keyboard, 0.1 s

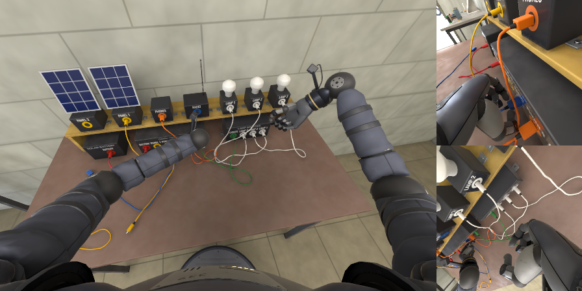R 182 425 440, -95 26 -17, 20 94 28, 7, tips 18 31 106, 18 63 108, 6 44 74, -10 41 66, -21 39 59. L -182 626 462, -5 92 40, 100 2 7, 10, tips 17 -29 107, 18 -65 107, 6 -44 74, -10 -40 66, -21 -39 60. Base. Head 0 53. Camera 656, 0 80 61, 100 0 0

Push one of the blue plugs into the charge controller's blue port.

L> d2 r5 s11 e1 z2
